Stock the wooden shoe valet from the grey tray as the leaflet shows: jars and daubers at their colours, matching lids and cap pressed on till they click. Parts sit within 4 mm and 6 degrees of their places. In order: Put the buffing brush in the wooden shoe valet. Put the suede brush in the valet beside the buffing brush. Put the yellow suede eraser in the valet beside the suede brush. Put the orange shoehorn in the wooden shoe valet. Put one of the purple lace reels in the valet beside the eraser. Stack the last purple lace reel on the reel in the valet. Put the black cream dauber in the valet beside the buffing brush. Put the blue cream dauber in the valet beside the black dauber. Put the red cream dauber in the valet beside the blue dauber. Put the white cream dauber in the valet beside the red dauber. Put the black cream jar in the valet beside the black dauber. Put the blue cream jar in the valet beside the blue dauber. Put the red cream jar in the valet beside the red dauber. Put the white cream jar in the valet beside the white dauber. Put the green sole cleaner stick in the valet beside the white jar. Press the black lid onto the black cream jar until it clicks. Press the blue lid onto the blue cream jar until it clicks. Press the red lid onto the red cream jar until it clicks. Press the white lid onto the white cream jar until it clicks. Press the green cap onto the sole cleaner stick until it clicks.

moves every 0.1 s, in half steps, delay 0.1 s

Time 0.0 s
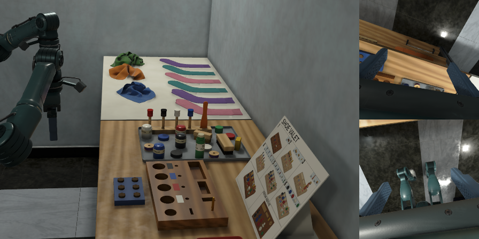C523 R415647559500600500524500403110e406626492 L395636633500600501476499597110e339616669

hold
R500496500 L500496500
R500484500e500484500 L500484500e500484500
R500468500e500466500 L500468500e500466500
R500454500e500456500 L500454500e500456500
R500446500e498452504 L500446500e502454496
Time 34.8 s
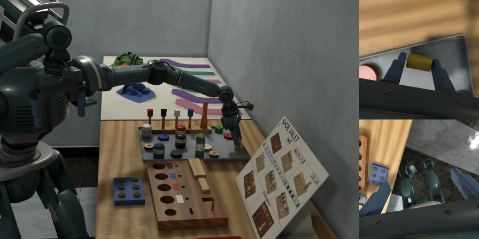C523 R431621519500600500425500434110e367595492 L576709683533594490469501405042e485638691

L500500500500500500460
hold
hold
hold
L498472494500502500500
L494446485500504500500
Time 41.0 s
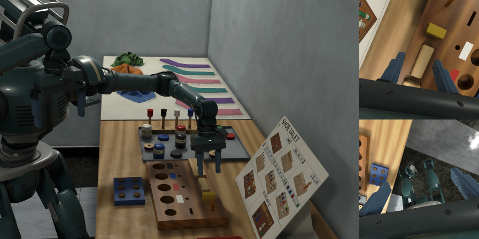C523 R431621519500600500425500434110e367595492 L537693591511595471407500464053e496643674

L507480611505468504500
L505480612505468504500
L505480612504468502500
L505480612505468504500
L504482611505468504500
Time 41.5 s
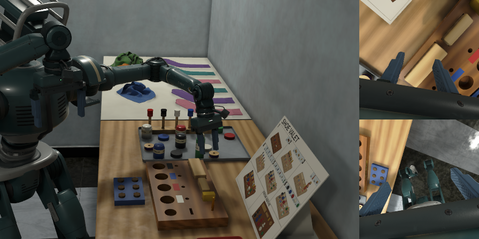C523 R431621519500600500425500434110e367595492 L539687621517596479421500438053e484635692

L504482611504468505500
L505482612504468505500
L505480612504468505500e455482533
L504480611504468505500e455486530
L504480611504468505500e457486526
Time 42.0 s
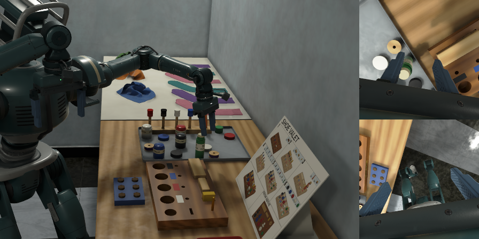C523 R431621519500600500425500434110e367596492 L540682651518598487443500418053e470627704

L502482612504468505500e465486520
L505482612504468505500
L504482611504466505500
L504482611502466506500
L504482611502468506500
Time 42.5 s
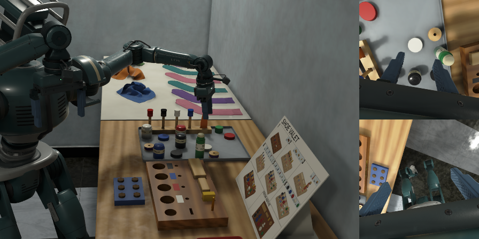C523 R431621519500600500425500434110e367595492 L541677681516599495470500405053e461624709

L502484612502468506500
L502486612502468506500
L504486611501468504500e508504497
L504494601502470503500e514508495
L502510585502476503500
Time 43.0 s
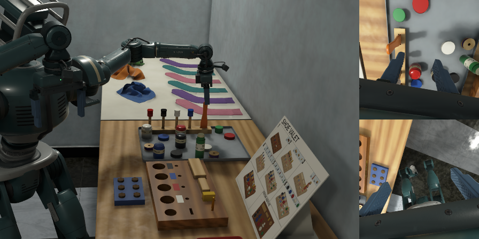C523 R431621519500600500425500434110e367595492 L541673711511599499500499400053e460622710

L501514556502484503500
L502508526501492502500
L501502504
hold
hold
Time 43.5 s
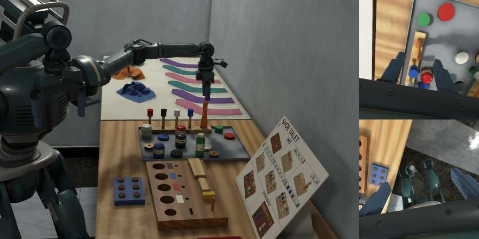C523 R431621519500600500425500434110e367595492 L542675723509600501513500401053e463624708

hold
L496516498500500500473
L489532495
L492542496
L496544498
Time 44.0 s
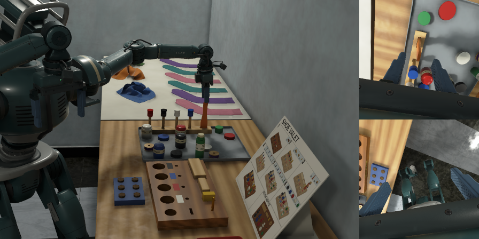C523 R431621519500600500425500434110e367595492 L541678723509600501513500401043e461624709

L500540500
L500534500
L500520500
hold
hold
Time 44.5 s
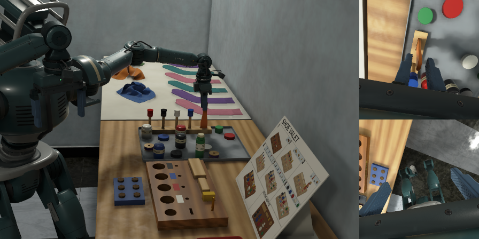C523 R431621519500600500425500434110e367595492 L540688723509600501513500401026e461625709

L500498500500500500475
hold
L500500500
hold
hold
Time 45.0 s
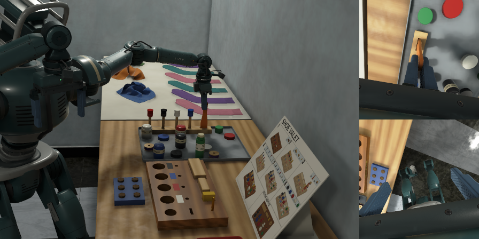C523 R431621519500600500425500434110e367595492 L540688723509600501513500401006e461625709

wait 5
L500502500
hold
hold
L500472500
L500442497
L505426484500504500500e499496498
L513428463500510500500
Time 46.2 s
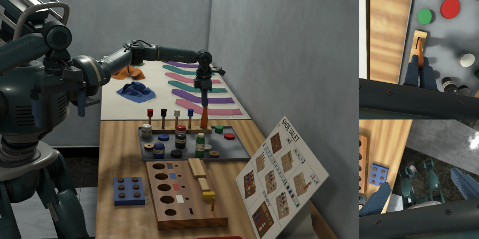C523 R431621519500600500425500434110e367595492 L540682722509600501513500401005e461623709

L525450432500518500500
L532474408500522500500
L534486394500526500500
L530490392500526500500
L527492391498528501500
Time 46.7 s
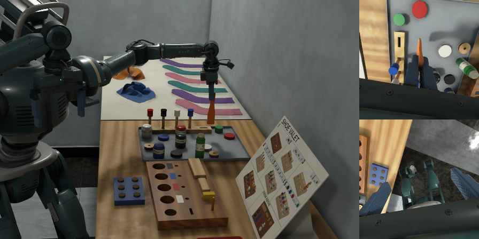C523 R431621519500600500425500434110e367595492 L546670704509600500497500400005e466624706

L524492391498528501500
L520492391500528500500
L517492391500528500500
L513492392500528500500
L510492389500528500500
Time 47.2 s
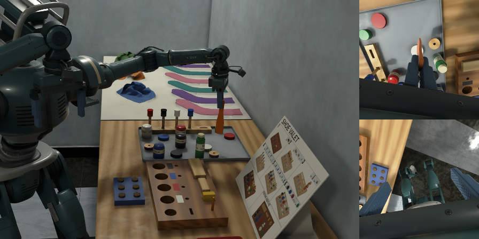C523 R431621519500600500425500434110e367595492 L552667675509600498471500404005e478629698

L506492389499528498500
L502492387497528500500
L496494389498528501500e540518449
L493494389500528500500e539512445
L490494391500528500500
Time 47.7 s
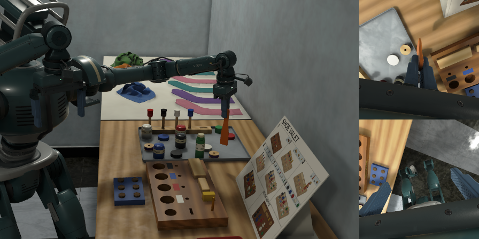C523 R431621519500600500425500434110e367595492 L554665645508600495448500415005e489636685

L486496392500530500500
L482496390500530500500
L477496390500528500500
L474496393500528500500
L470498394498528501500e519496441
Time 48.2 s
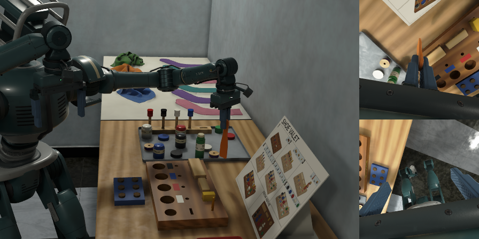C523 R431621519500600500425500434110e367595492 L549664615506600494427500432005e498639669

L465500394498528501500e518484443
L463500395500528500500e515482439
L460502398500528500500e511490440
L456506399498528501500e508496437
L453508401498526501500e507490435
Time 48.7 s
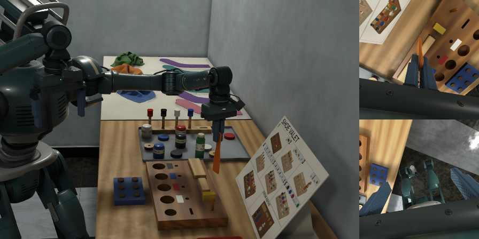C523 R431621519500600500425500434110e367595492 L540664587505600493412501453005e503637652

L451510402499526498500e505488435
L448516404499526498500
L446524408498526501500
L451536419500522500500
L459544433500518500500
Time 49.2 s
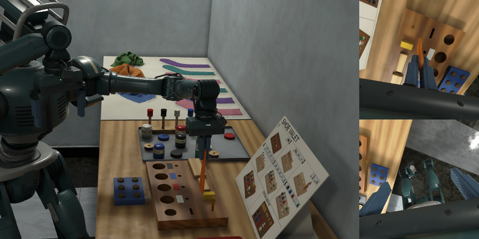C523 R431621519500600500425500434110e367596492 L527667561502600491403500476005e503636635

L475546462500510500500
L489542485498504501500
L499526498
hold
hold
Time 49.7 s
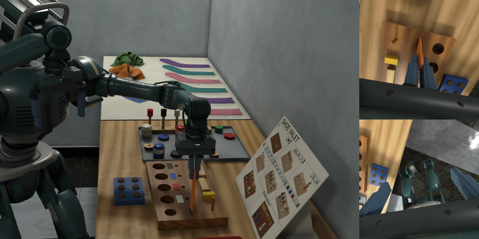C523 R431621519500600500425500434110e367596492 L521678552501600491401500485005e502640628

hold
L498500501500500497500
L500500503502500496500
L501502502
L502506499
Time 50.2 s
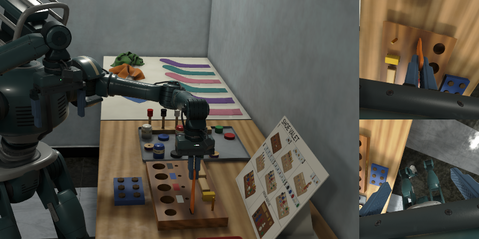C523 R431621519500600500425500434110e367596492 L521678552503600492401502485005e502640629

L500510500
L500514500
L500518500
L500528500
L500538500
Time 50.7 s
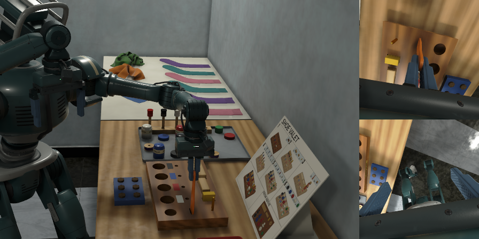C523 R431621519500600500425500434110e367595492 L521679552504600491401502485005e502641629

L502546499
L503548500
hold
hold
hold
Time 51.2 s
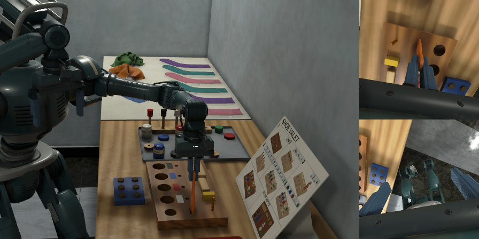C523 R430621519500600500425500434110e367596492 L521679552504599489401503485005e502641629

L501518502
L501494502
L501490502
L498490501501500502500
hold
hold
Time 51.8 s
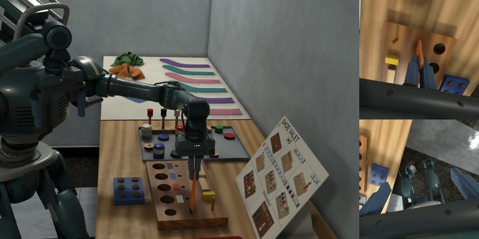C523 R431621519500600500425500434110e367596492 L521678552503600492401501485005e502640628

hold
hold
L500504500
L502508499
L502510499
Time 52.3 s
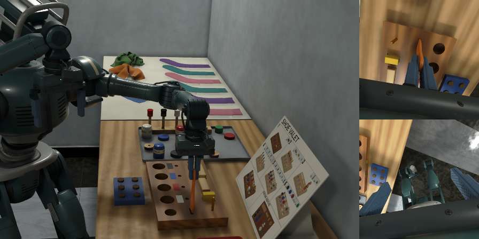C523 R431621519500600500425500434110e367596492 L521678552503600491401501485005e502640629

L500512500
L500518500
L500522500
L500524500
L500522500
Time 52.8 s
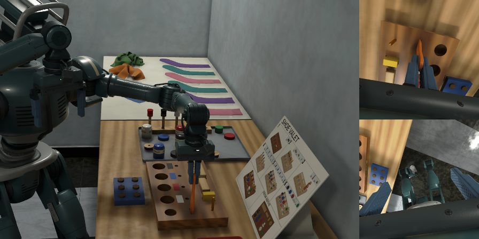C523 R431621519500600500425500434110e367596492 L521683552503600492401501485005e502642629

L500514497
hold
hold
hold
L500500500497500500510
L500500500497500500507
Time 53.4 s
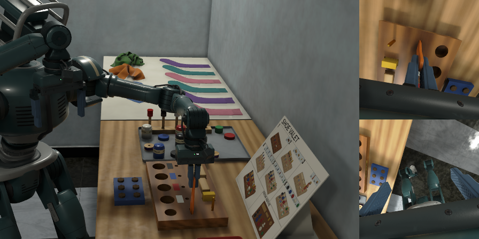C523 R431621519500600500425500434110e367596492 L521685552503600492401501484005e502643629

hold
L500502500
hold
hold
hold
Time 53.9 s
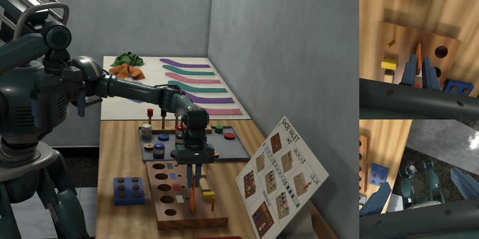C523 R431621519500600500425500434110e367596492 L521685552503600491401501484012e502643629

hold
hold
L500500500502500499540
L500500500502500499540
L500500500500500500540
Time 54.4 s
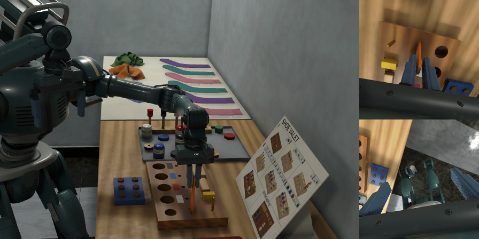C523 R431621519500600500425500434110e367596492 L521685552503600491401502484016e502643629

L500500500500500500537
hold
hold
hold
hold
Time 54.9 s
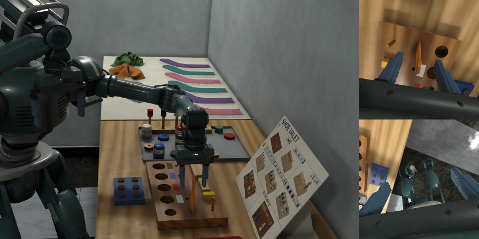C523 R431621519500600500425500434110e367596492 L521685552503600492401502485061e502643629

L501480502
L502446506500502500500
L507428527498504501500
L515440561498508501500
L522462588500512500500
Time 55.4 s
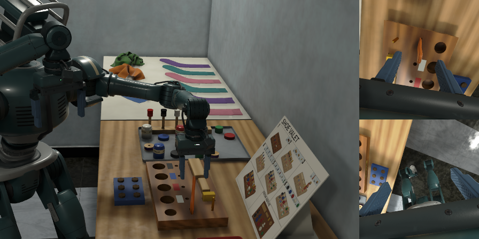C523 R431621519500600500425500434110e367596492 L521676554503600491401502486062e503640631

L526480600501514502500
L525492603501516502500
L525502603500516500500
L525506603500514500500
L527510604501514502500
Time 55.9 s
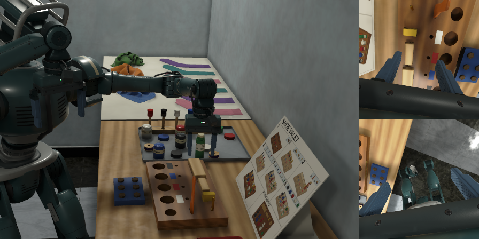C523 R431621519500600500425500434110e367596492 L528671580502600491400502499062e502638653

L527512604501514502500
L525514603501514502500
L527514602500514500500
L527516602500514500500
L525516603500514500500
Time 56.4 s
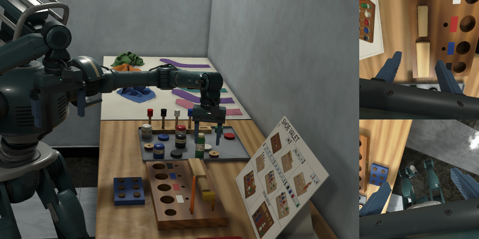C523 R431621519500600500425500434110e367596492 L535674608500600491401501512062e495638675

L524518601501514502500
L524518601501514502500
L527520602500514500500
L527522602500514500500
L524524601500514500500
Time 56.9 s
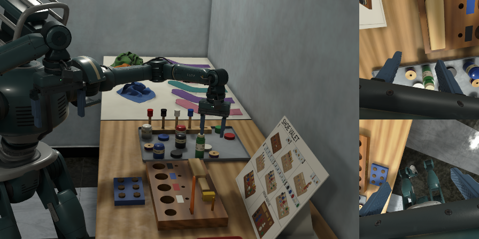C523 R431621519500600500425500434110e367596492 L542679635499600491403501525062e486635690

L525528598502514499500
L525534598502514499500
L522552581500512500500
L513574552500508500500
L506588525
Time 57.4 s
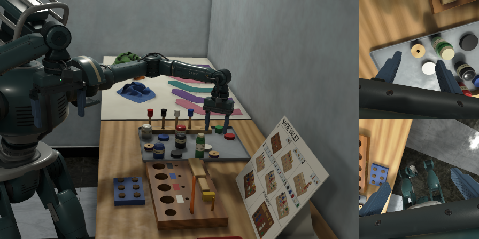C523 R431621519500600500425500434110e367596492 L548688661498600491407501537062e480633696

L503586510
L500562503
L499528498
L500506500
L500500500
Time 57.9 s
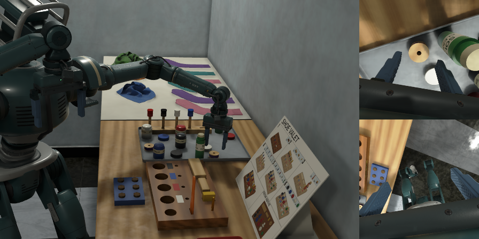C523 R431621519500600500425500434110e367596492 L549706664497600491408501538062e481634695

hold
L500506500
L500518500
L500530500
L500536500
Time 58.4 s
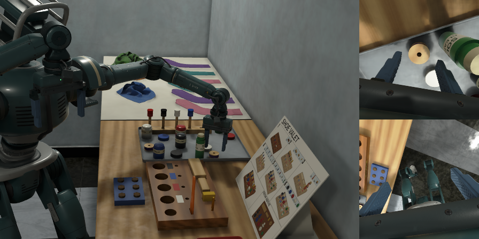C523 R431621519500600500425500434110e367596492 L549709664498600491408501538062e481635695

L500534500
L500530500
L500520500
L500510500
hold
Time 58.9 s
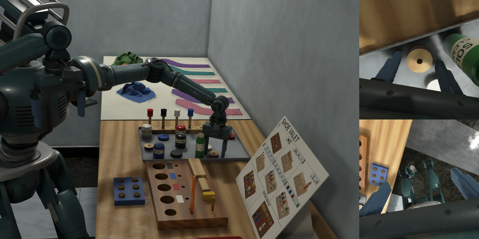C523 R431621519500600500425500434110e367596492 L549716664498600491408501538062e483637693

hold
L500500500500500500460
L500500500500500500460
L500500500500500500460
L500500500500500500460
L500500500500500500460
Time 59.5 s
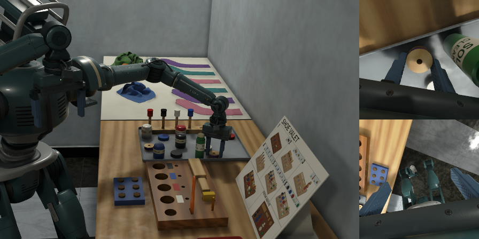C523 R431621519500600500425500434110e367596492 L549716664498600491408501538041e483637693

L500500500500500500490
L500500500500500500490
L500500500500500500490
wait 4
L500470497
L500440497
L500414493
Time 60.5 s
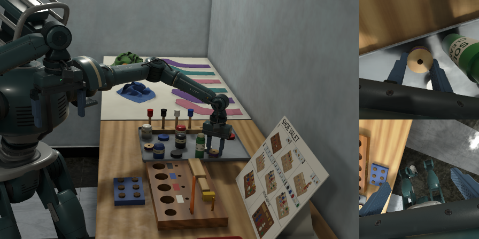C523 R431621519500600500425500434110e367596492 L549712664498600491408501538040e483636694

L499402486
L497396472
L495402459
L492418439
L491438420
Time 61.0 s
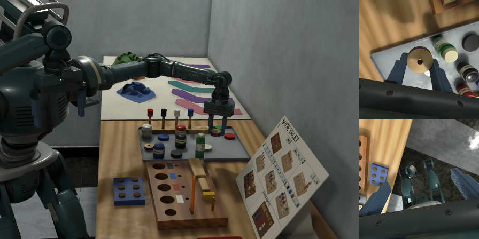C523 R431621519500600500425500434110e367596492 L548686657498600491408501538040e481633695

L491464403e533512464
L490488394e538512457
L490504391e538512450
L490510391e536514447
L490512391500498500500e533514444
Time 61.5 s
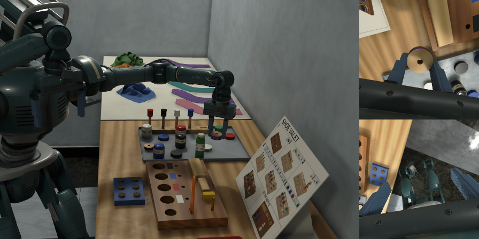C523 R431621519500600500425500434110e367595492 L545680630498600492408501538040e489636685

L487512391
L488512392
L490512391
L490512391
L488510392
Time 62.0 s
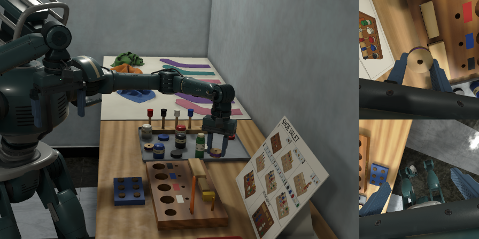C523 R431621519500600500425500434110e367595492 L543683601497600492407501537040e498640667

L488510392
L490512391499498498500
L490514391
L488516392
L489518399
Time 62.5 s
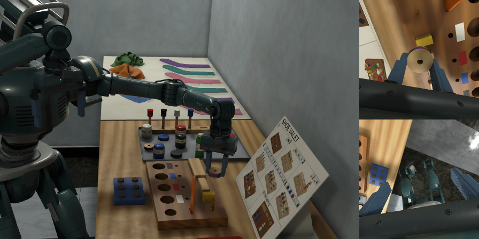C523 R431621519500600500425500434110e367595492 L540687572497600492407501536040e503643644

L492524414
L494532445
L497534475
L498522494
hold
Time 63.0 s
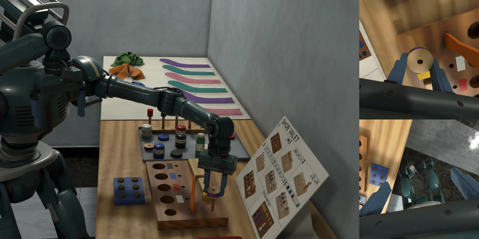C523 R431621519500600500425500434110e367595492 L538694556498600492407501536040e501645626

L500500500
hold
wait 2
L503500500
L503500500498498501500
L502502499
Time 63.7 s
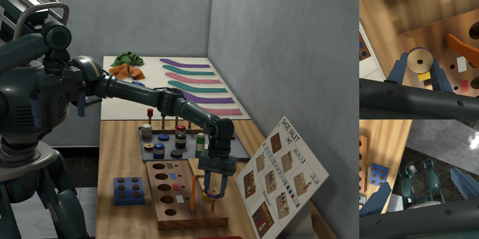C523 R431621519500600500425500434110e367595492 L538694556498600491407501536040e501645626

L500506500
L500510500
L500514500
L500522500
L500530500
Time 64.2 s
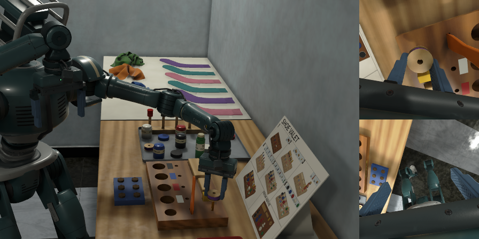C523 R431621519500600500425500434110e367595492 L538697556497600491407501536040e501646626

L500534500
L500534500
L500534500
L500532500
L500520500
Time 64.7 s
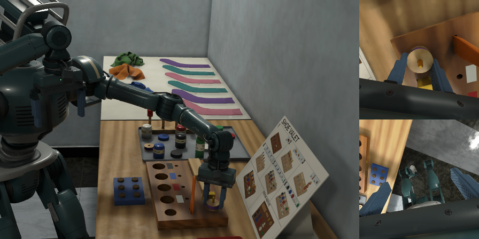C523 R431621519500600500425500434110e367595492 L538706556497600490407501536040e500650626

hold
L500500500
hold
L500500500500500500522
hold
hold
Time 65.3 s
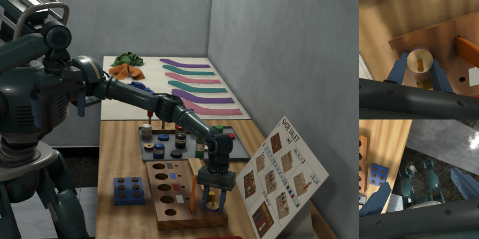C523 R431621519500600500425500434110e367595492 L538707556497600491407501536045e500651626

hold
L500494500
L498462504500502500500
L494430512
L483420537500508500500
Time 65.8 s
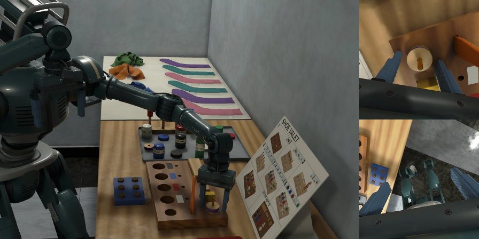C523 R431621519500600500425500434110e367595492 L538704556497600491407501536062e500650626

L470432564498514501500
L461456585498516501500
L455476595500518503500
L451492600500520503500
L451500600500520503500
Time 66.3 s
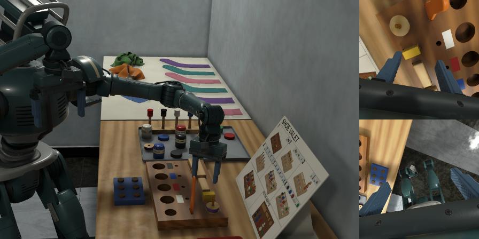C523 R431621519500600500425500434110e367595492 L530689573497599490412502547062e502645648

L453506601500520503500
L451506600500520503500
L450508601500520503500
L451508600500520503500
L453506601498520504500
